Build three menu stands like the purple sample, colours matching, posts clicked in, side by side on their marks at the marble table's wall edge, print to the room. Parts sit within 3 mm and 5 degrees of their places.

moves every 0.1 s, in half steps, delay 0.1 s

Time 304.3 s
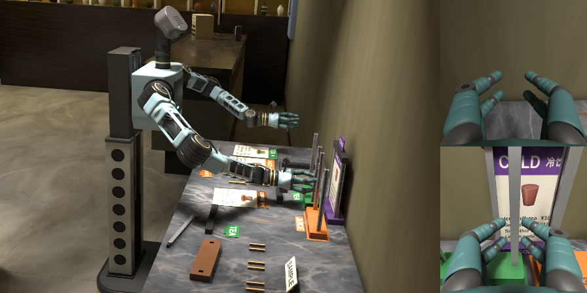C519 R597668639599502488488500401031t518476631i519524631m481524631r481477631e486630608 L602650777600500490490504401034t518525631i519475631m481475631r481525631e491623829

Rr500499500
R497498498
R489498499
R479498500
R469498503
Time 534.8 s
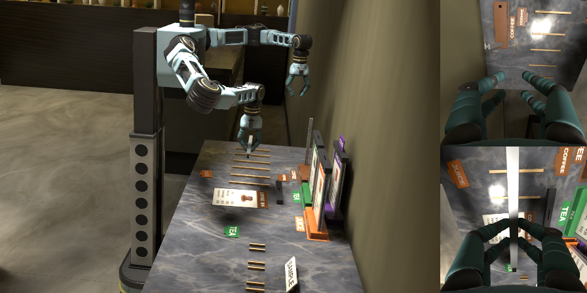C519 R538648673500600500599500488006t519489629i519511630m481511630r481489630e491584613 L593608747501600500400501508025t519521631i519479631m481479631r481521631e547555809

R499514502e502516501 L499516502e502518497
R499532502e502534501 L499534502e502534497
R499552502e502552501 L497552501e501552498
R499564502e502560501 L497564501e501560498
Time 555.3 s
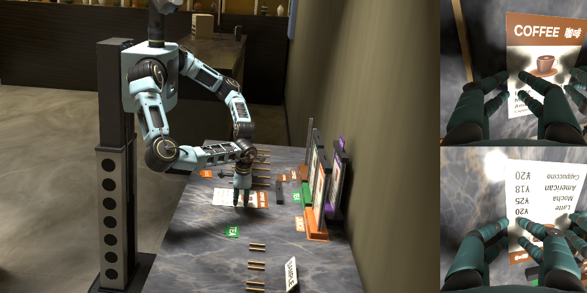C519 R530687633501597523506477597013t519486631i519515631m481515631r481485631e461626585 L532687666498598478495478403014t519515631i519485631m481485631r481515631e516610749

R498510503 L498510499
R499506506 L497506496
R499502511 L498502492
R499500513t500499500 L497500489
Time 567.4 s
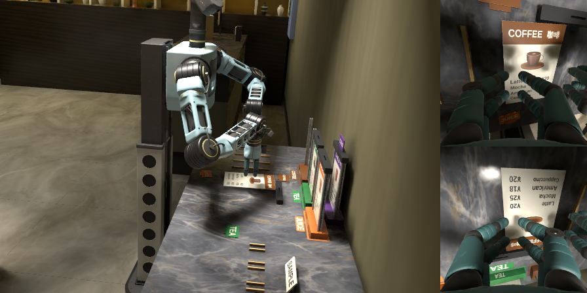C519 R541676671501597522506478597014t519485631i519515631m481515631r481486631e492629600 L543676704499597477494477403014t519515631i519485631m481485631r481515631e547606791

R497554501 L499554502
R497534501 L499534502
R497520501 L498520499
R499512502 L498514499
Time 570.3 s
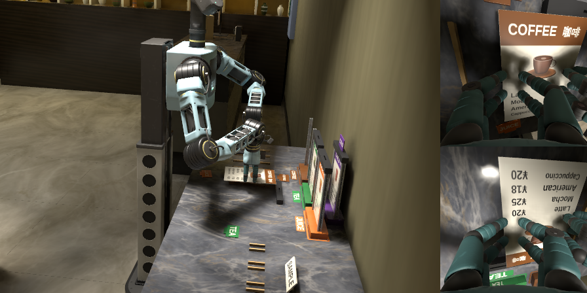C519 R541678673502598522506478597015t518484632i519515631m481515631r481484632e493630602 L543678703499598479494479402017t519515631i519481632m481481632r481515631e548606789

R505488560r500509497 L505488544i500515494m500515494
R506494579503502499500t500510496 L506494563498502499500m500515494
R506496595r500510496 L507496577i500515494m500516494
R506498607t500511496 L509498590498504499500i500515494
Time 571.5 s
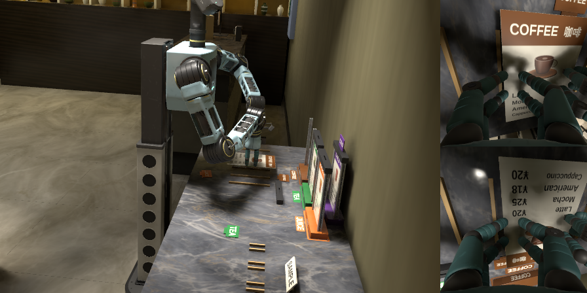C519 R545677713502598521509479597015t518484631i519515631m481515631r481484631e508638637 L548677743498598479491479403015t519515631i519484631m481484631r481515631e524589819

R503496552t501513496 L502498533
R501500535 L501504514
R500508521t501513495r500513495 L499510502m500517493
R499520513 L499520493
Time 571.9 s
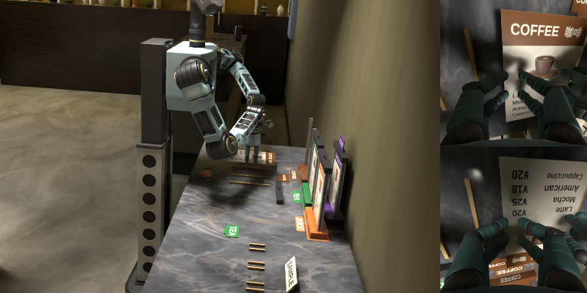C519 R546677720502598520510479597015t519484632i519515631m481515631r481484631e510637641 L549677750498598479490479403015t519515631i519484631m481484631r481515631e520587821

R500530509t500513495 L497528489i500517493m500518493
R498534508t500513495 L497534489
R498536508r500513495 L495536488e518514489
R498530508 L495532488e517510491
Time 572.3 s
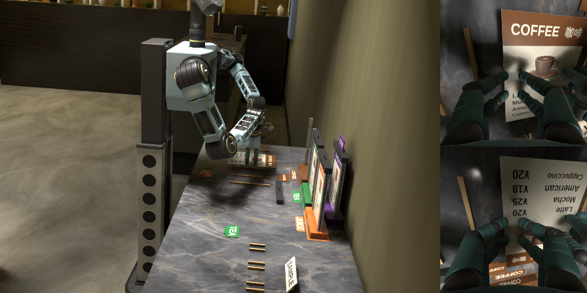C519 R546682720502598521510479597014t519484631i519515631m481515631r481484631e509638641 L549681750498598480490480403014t519515631i519485631m481484631r481515631e522589820

R498524508 L498524487
Rr500513495 L498514487m500518493
Rt500514495
Rt500514494r500514495
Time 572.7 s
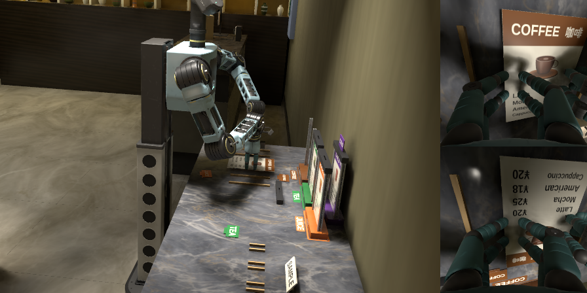C519 R546685720503598521510479597014t519485631i519515631m481515631r481484631e508638641 L549685750498598480490480403014t519515631i519485631m481485631r481515631e524590819

L495500488
R499498511
hold
R499498511t499513495
R499498506 L498498492m500518493
R497498501 L497496496
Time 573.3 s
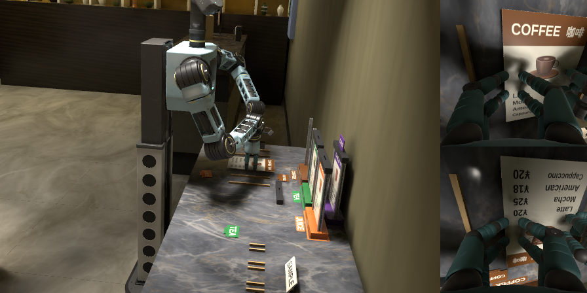C519 R546686720503598520510479597013t519485631i519515631m481515631r481485631e508638641 L549686750498598480490480403014t519515631i519485631m481485631r481515631e523590819

R497496496 L499496502
R497492494t500511495 L498492503
R497480494r500510497 L499482502i500514495
R497466494r500508497e496502495 L499466502i500511496m500512495
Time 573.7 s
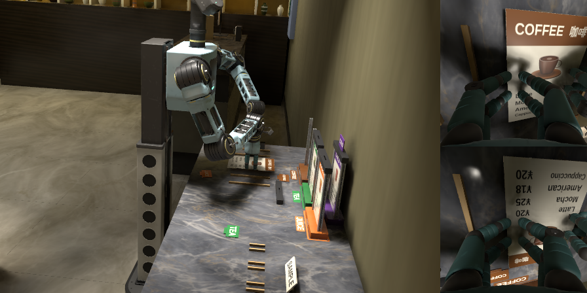C519 R546685718503598521510479597009t518490629i519515631m481515631r481490630e508638639 L549685752498598479490479403008t519515631i519491629m481491629r481515631e522589820

R497446494t500506498r500506498 L499444502i500508497m500509496
R496432495t500504499r500504498 L497430501i500505498m500507497
R497442496t500502499r500502499 L497442501i500503499m500504498
R498462499t499500500r500500499 L498464499i500500499m500501499
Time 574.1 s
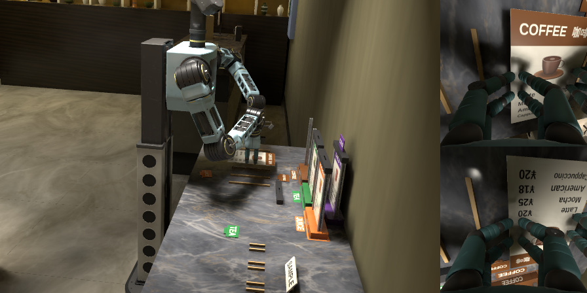C519 R545676717503598522510478597006t518492628i519515631m481515631r481492629e508638639 L549676753498598479490478403004t519515631i519495628m481495628r481515631e518585823

Rt500498501r500499500 L499484497i500498501m500499500
Rt500497501r500497501 Li500495501m500497501
Rt500496502r500495502 Li500492503m500494502
Rt500495502r500494502 Li500492503m500492503
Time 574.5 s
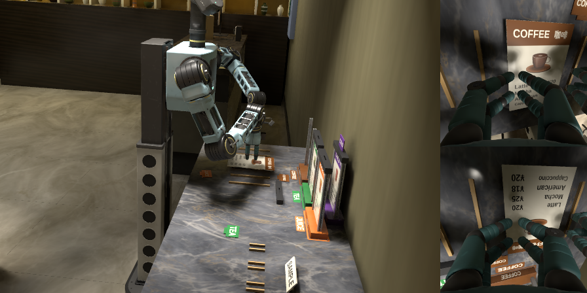C519 R546674717503597522510478597009t518490629i519515631m481515631r481490629e509638639 L549675752498598478490478403007t519515631i519491629m481493629r481515631e517585823

Rt500496502 Li500494502m500492502
Rt500497501r500497501 Li500496501
Lm500497501
B500501500
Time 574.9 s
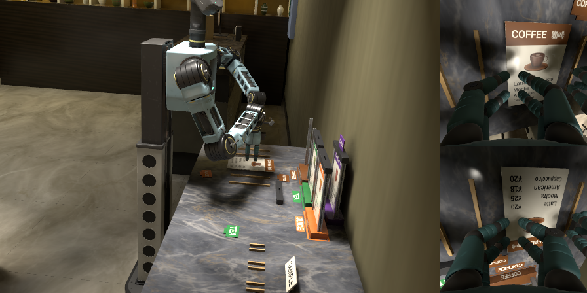C519 R546674717503597522510478597013t518485631i519515631m481515631r481486631e509638639 L549674752498598478490478403013t519515631i519485631m481486631r481515631e517585823

B496508500
B489520500
B481535500
R493498508 B475545500
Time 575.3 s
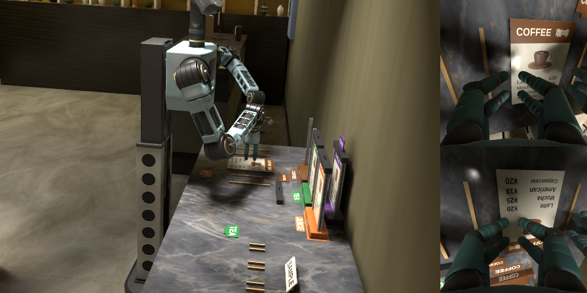C519 R543674724503597523510477597014t518485631i519515631m481515631r481486631e506638647 L547674759498598479490479403014t519515631i519485631m481485631r481515631e514585831

B473549500
B474547500
B479539500
B486526499
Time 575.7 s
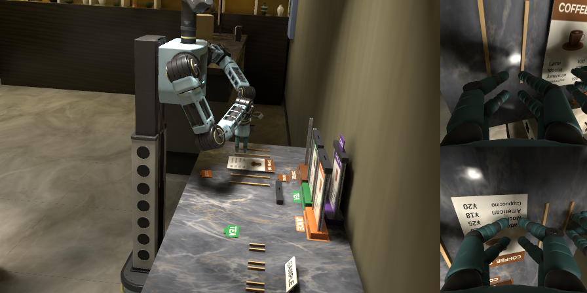C519 R534674746503598522510478597014t518485631i519515631m481515631r481486631e498638667 L538675781498597478490478403014t519515631i519485631m481485631r481515631e506585851

B494511499
hold
L499498493500500500500
hold
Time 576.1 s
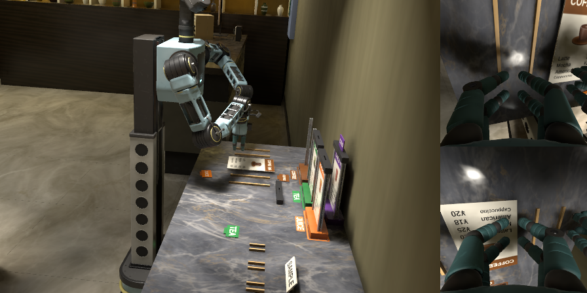C519 R533674747503597523510477597014t518485631i519515631m481515631r481486631e496638670 L537674782498598478490478403014t519515631i519485631m481485631r481515631e506585853

hold
hold
hold
hold
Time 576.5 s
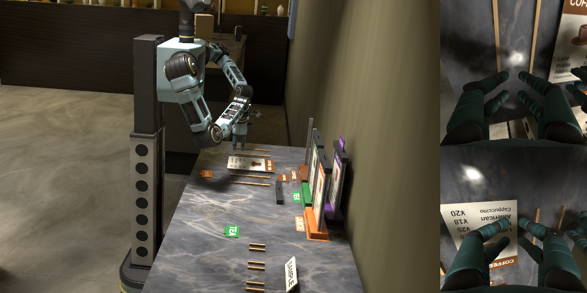C519 R533674748503597522510478597014t518485631i519515631m481515631r481486631e496638670 L537674783498597478490477403014t519515631i519485631m481485631r481515631e505585854

hold
R493492496496488500500 L502488497504486505500t500508500i500492500m500492500r500508500
R487486495491476500500 L506474494508472509500
R474482490485460498500 L515460486514452515500
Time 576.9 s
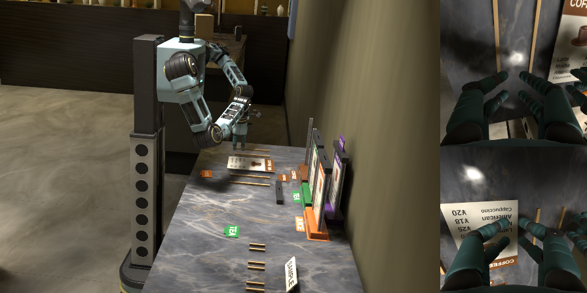C519 R533674748502598521505479598014t518485631i519515631m481515631r481486631e497637670 L537673783497598479496479402024t519520631i519480631m481480631r481520631e506585854

R461480483480448498500 L525450475520440518500
R449486476478440499500 L536448465525430521500
R443490470479436497500 L543448456525426521500
R441500467480434498500 L553450447527424522500
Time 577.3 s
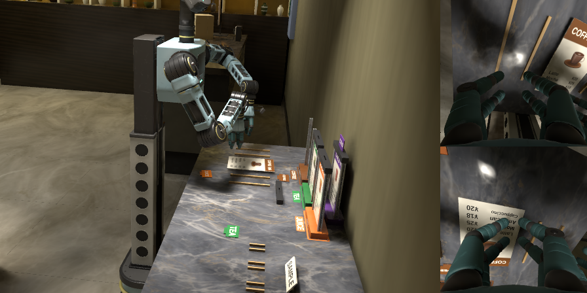C519 R526671745499599510476490597014t518485631i519515631m481515631r481486631e501635670 L542666779492599489531491405030t519523631i519477631m481477631r481523631e514586849

R443506463483436497500 L559454437526424519500
R454510467488442498500 L566460427526424519500e605508415
R468512471490452497500 L572464417527424517500e604508400
R481510480495466497500 L578470406527424517500
